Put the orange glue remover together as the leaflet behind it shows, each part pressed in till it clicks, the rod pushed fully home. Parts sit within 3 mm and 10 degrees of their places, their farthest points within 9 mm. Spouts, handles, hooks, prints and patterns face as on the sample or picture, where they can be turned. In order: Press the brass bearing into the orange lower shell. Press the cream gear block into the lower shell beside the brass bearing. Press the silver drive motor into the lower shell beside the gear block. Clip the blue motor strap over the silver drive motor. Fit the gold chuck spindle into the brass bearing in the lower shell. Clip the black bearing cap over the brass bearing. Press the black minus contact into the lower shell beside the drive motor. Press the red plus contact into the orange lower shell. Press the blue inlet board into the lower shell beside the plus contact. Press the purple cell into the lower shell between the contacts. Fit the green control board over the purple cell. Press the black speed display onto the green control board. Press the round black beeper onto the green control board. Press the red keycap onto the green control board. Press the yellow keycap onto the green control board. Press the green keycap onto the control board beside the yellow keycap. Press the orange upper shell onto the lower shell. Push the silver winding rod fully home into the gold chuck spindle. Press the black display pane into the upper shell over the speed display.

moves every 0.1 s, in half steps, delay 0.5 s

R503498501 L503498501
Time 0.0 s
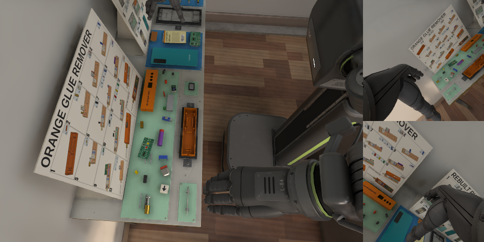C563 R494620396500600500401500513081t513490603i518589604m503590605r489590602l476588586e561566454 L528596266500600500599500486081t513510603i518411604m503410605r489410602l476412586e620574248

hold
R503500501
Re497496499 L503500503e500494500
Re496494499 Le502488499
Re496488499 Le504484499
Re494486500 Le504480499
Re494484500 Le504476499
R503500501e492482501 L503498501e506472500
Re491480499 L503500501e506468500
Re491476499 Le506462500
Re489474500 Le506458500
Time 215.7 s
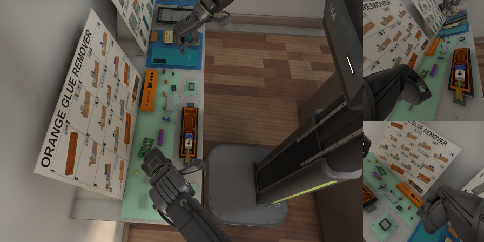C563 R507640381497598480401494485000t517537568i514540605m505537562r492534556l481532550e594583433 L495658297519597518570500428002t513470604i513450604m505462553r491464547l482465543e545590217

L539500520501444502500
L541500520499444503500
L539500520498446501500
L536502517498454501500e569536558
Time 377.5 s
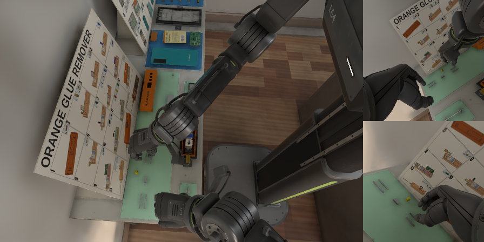C563 R478658300501600499400501491016t513525605i520554606m506553606r492534555l482533550e548607362 L499639269501598521600500493017t513482605i513440606m506464563r492467556l482467550e575586204

hold
hold
hold
hold
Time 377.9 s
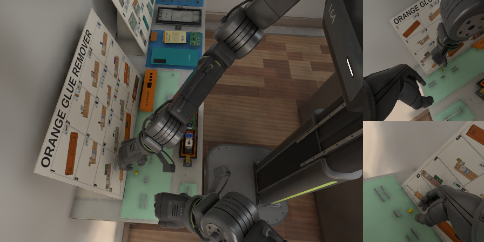C563 R473660295500600500402500481016t513525605i520554606m506553606r492534555l482533550e540601360 L499640269501598521600500493017t513482605i513440606m506464563r492467556l482467550e575586204

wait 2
R503500501
R503502497e492492496
R505508490e488490489
R505516485e488488483
R504524488e489488481
R503528490e491488480
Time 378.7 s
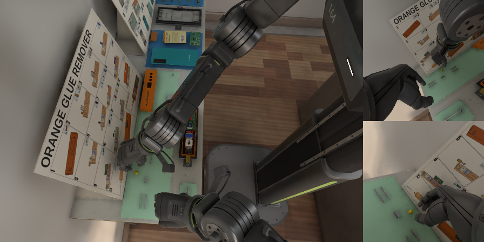C563 R472660294500600500402500481016t513525605i520554606m506553606r492534555l482533550e539601360 L499640269501598521600500493017t513482605i513440606m506464563r492467556l482467550e575586204

R503528497e492490484
R502526499e493490486
R503518501e490492491
Re490492495
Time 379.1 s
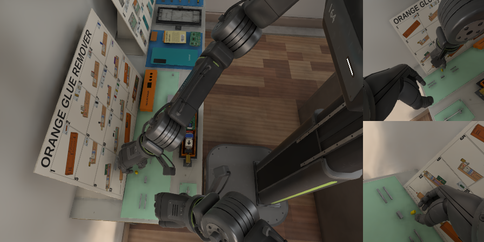C563 R473661293500600500402500481016t513525605i520554606m506553606r492534555l482533550e538600359 L499640269501598521600500493017t513482605i513440606m506464563r492467556l482467550e575586204

hold
hold
hold
Rm499500499
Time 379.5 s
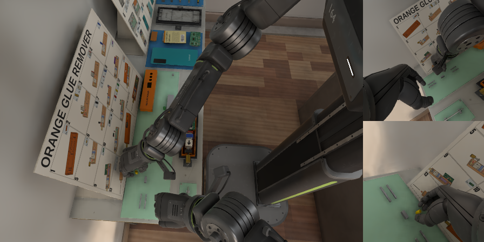C563 R473666292500600500402500481016t513525605i520554606m506553606r492534555l482533550e537598357 L499640269501598521600500493017t513482605i513440606m506464563r492467556l482467550e575586204

hold
hold
hold
hold
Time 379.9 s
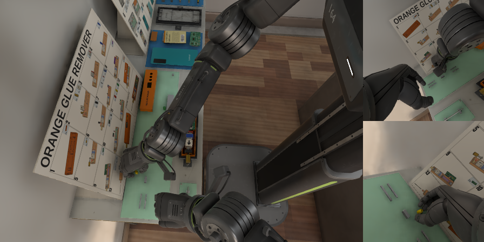C563 R473667292500600500402500481016t513525605i520554606m506553606r492534555l482533550e536597356 L499640269501598521600500493017t513482605i513440606m506464563r492467556l482467550e575586204

Rt500507500i500494500m501496501
hold
Rt500507499i500493499m500495500
Rt500507499i499493499m500494499
Rm500494500
Rt499501499i500497500m500499499
Rt500503498i500500499m500499498r500500499l500500499
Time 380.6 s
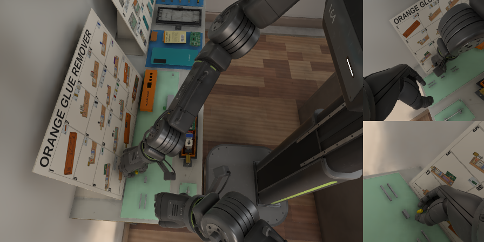C563 R473667292500600500402500481008t513530605i520550606m506551606r492534555l482533550e536597356 L499640269501598521600500493017t513482605i513440606m506464563r492467556l482467550e575586204

Rr500500498
Rt500504499i499501500l500500498
hold
hold
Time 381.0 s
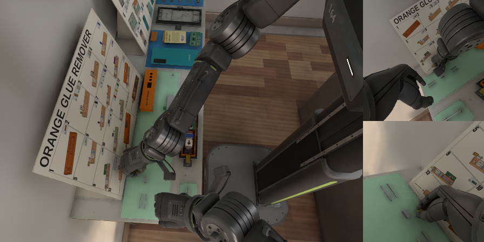C563 R473667292500600500402500481002t513532605i520545606m506547606r492534555l482533550e536597356 L499640269501598521600500493017t513482605i513440606m506464563r492467556l482467550e575586204

hold
R501496502e492494501
R501486502e489492506
R501474504
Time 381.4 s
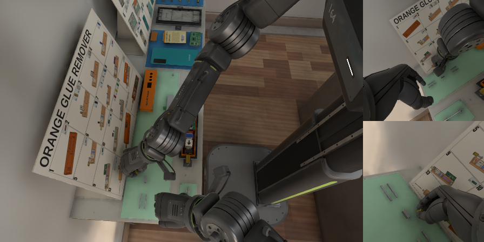C563 R473667292500600500402500481002t513532604i520546605m506548605r492534554l482533548e536597356 L499640269501598521600500493017t513482605i513440606m506464563r492467556l482467550e575586204

R504456505
R509442507500502500500
R521438522500510500500
R538444542500518500500
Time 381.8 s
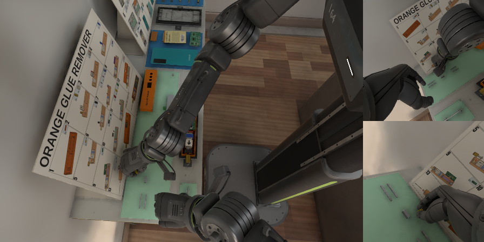C563 R473667292500600500402500481002t513533604i520546606m506548605r492534553l482533548e536597357 L499640269501598521600500493017t513482605i513440606m506464563r492467556l482467550e575587204

R562460567502530499500
R579476587502538499500e537532582
R578488585500536500500
R566496572500530500500e546532554
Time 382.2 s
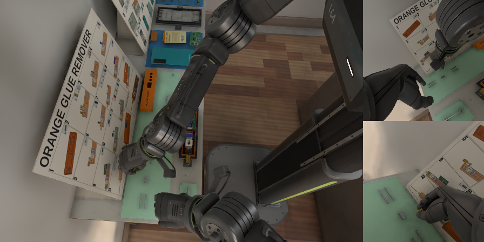C563 R473660292500600500402500481002t513533604i520546606m506548605r492534553l482533548e534597360 L499640269501598521600500493017t513482605i513440606m506464563r492467556l482467550e575586204

R552492541496522501500e592556508
R544496542500522500500e658582460
R545502550502524499500e665578451
R561508578504532499500e675562456
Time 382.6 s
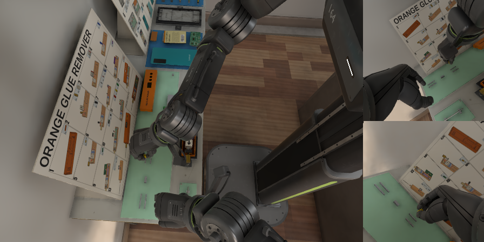C563 R482654302500600500400500496002t513533604i520546606m506548605r492534553l482533548e537600370 L499640269501598521600500493017t513482605i513440606m506464563r492467556l482467550e575586204

R579508599504540501500e678542463
R595506613504546501500e684526468
R600506617504550501500e675512473
R595508607504546501500e650498475
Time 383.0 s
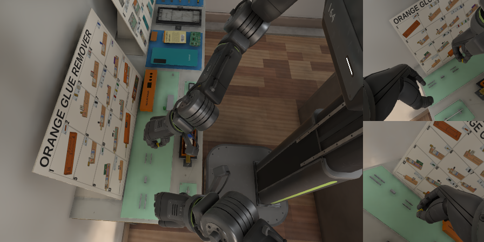C563 R491653309500600498401500510002t513533604i520546606m506548605r492534553l482533548e556611372 L499640269501598521600500493017t513482605i513440606m506464563r492467556l482467550e575586204

R580508589504538499500e621490477
R555508561504526499500e586488474
R534508537502516499500e555490475
R517506519e531492481
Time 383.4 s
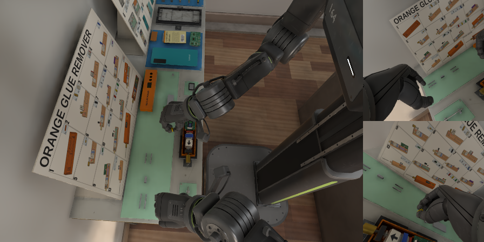C563 R501654322500600498404500528002t513533604i520546606m506548605r492534553l482533548e576616369 L499640269501598521600500493017t513482605i513440606m506464563r492467556l482467550e575586204

hold
hold
hold
hold
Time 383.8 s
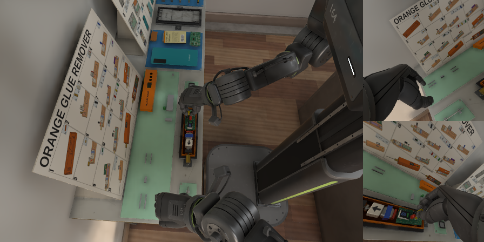C563 R512655335500600500411500546002t513533604i520546606m506548605r492534553l482533548e597616366 L500640269501598521600500493017t513482605i513440606m506464563r492467556l482467550e575586204

hold
hold
hold
R503502501
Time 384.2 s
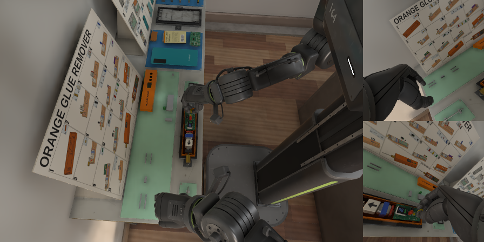C563 R514655337500600500412500548002t513533604i520546606m506548605r492534553l482533548e601615363 L499640269501598521600500493017t513482605i513440606m506464563r492467556l482467550e575586204

R503504501
R503514501
R503522501500502500500
R503526501
R501522502
R501514502
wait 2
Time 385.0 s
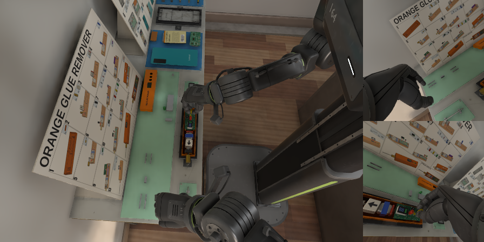C563 R514656337500600500412500548002t513533604i520546606m506548605r492534553l482533548e601615363 L499640269501598521600500493017t513482605i513440606m506464563r492467556l482467550e575586204

R503502501
hold
R503500501
hold
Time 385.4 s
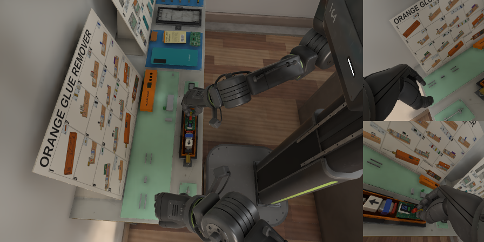C563 R514660336500600500413500549002t513533604i520546606m506548605r492534553l482533548e601615363 L499640269501598521600500493017t513482605i513440606m506464563r492467556l482467550e575586204

hold
Rt500501500m500499500
Rt499500500i500499500m500499500
Rt500499500i500501500m500501500
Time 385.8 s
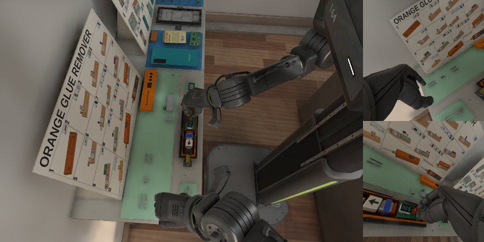C563 R514660336500600500413500549002t513533604i520546606m506548605r492534553l482533548e600615363 L499640269501598521600500493017t513482605i513440606m506464563r492467556l482467550e575586204

Rt500498500i500502500m500502500
Rt500498500i500503500m500503500
Rt500497500i500504500m500503500
Rt500495500i500506500m500504500r500500501l500500501
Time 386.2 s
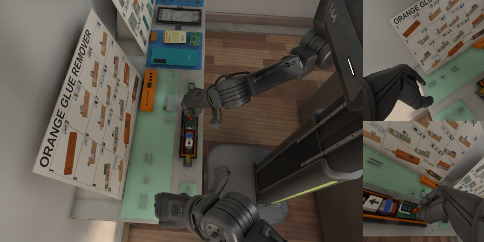C563 R514660336500600500413500549003t513532605i520546606m506549605r492534553l482533548e601615363 L499640269501598521600500493017t513482605i513440606m506464563r492467556l482467550e575586204

Ri500504500m500502500
Rr500500502l500500501
Rl500500501
R501498502l500500501
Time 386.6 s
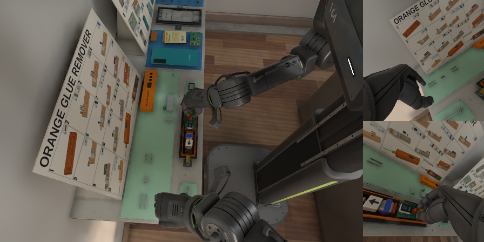C563 R514660336500600500413500549006t513531605i520548606m506551605r492534553l482533548e601615363 L499640269501598521600500493017t513482605i513440606m506464563r492467556l482467550e575586204

R501494502
R499488504498500501500
R496480506494500502500
R489480512488500502500
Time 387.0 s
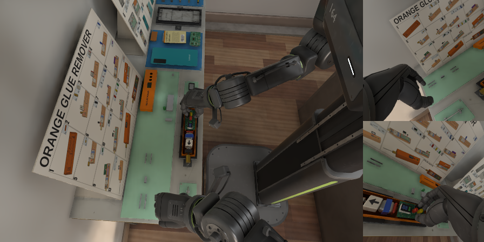C563 R514660336500600500413500549015t513526605i520553606m506554605r492533555l482533549e601615363 L499640269501598521600500493017t513482605i513440606m506464563r492467556l482467550e575586204

R483486517482500502500
R481492519482500502500
R484496516484500502500
R491498512
R496500506494500500500
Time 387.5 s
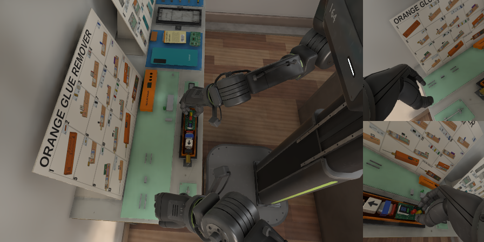C563 R513658337500600498413501549015t513526605i520553606m506554605r492534555l482533550e601615364 L499640269501598521600500493017t513482605i513440606m506464563r492467556l482467550e575586204

R499500504
hold
hold
hold
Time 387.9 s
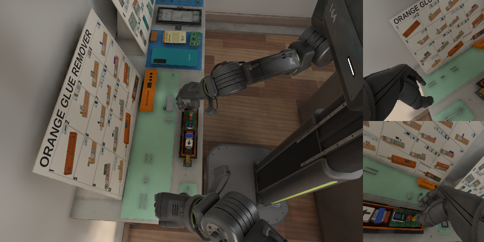C563 R510657339499599490413504549015t513526605i520553606m506554605r492534555l482533550e600615366 L499640269501598521600500493017t513482605i513440606m506464563r492467556l482467550e575586204

hold
R503502501
R503504501
R503508501
R503510503
R503510503
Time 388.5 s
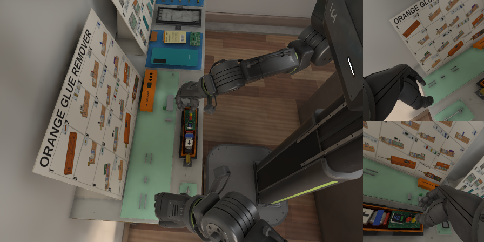C563 R510657339499599488413505549015t513526605i520553606m506554605r492534555l482533550e600615366 L499640269501598521600500493017t513482605i513440606m506464563r492467556l482467550e575586204

R503512503
hold
R501512502
Rt500498500
hold
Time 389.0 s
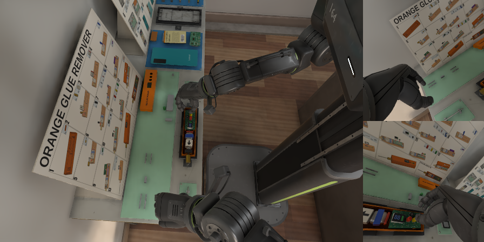C563 R510658339499599488413505549015t513526605i520553606m506554605r492534555l482533550e600615366 L500639269501598521600500493017t513482605i513440606m506464563r492467556l482467550e575586204

hold
hold
Rt500498501
hold
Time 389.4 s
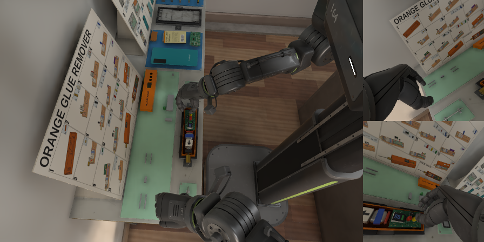C563 R510658339499599487413505549014t513527604i520553606m506554605r492534555l482533550e600615366 L500639269501598521600500493017t513482605i513440606m506464563r492467556l482467550e575586204

R501512504
R501514504t499497502
R501518504
R501520504
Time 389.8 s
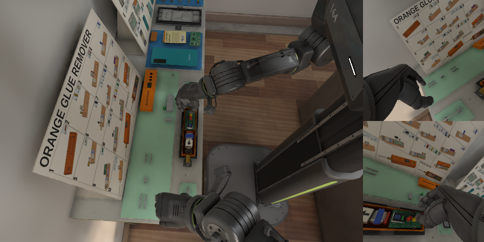C563 R510658339499599487413505549015t513526604i520553606m506554605r492534555l482533550e600615366 L500639269501598521600500493017t513482605i513440606m506464563r492467556l482467550e575586204

R503522503
hold
hold
Rt499496501
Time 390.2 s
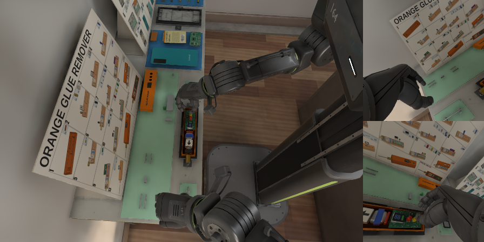C563 R510658339499599487413505549015t513526604i520553606m506554605r492534555l482533550e600615366 L500639269501598521600500493017t513482605i513440606m506464563r492467556l482467550e575586204

hold
hold
Rt499495501 Lt500501500i500498500
Lt500507501i501491501m499499509
Lt500517501i502482501m498488529
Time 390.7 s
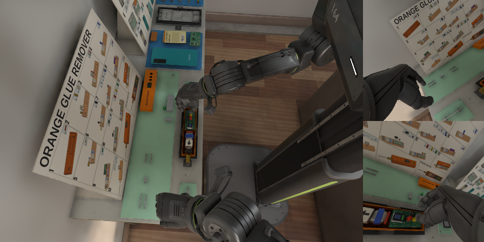C563 R510658339499599487413506548014t513527605i520553606m506554605r492534555l482533550e600615366 L500639269501598521600501493017t513482605i513440606m506464563r492467556l482467550e575586204

R501522502t499495501 Lt500524499i503478499m498467539
Lt500522498i506481498m500451531
Rt499494501 Li506488498
Lm502476502
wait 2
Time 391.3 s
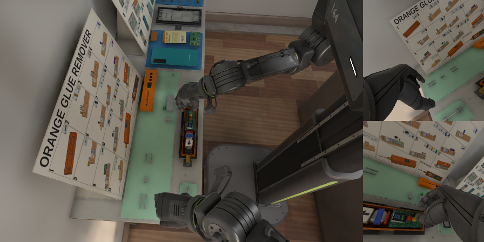C563 R510658339499599487413506549015t513526604i520553606m506554605r492534555l482533550e599615366 L500639269501598521600501493046t513497606i514423607m504453591r492467556l482467550e575587204

Lm500498500
Lt500490501i500505501m500506500
L498500505t500485501i500511501m500512500
R503514503 L497504516497506499500t500485501i500512501m500512500
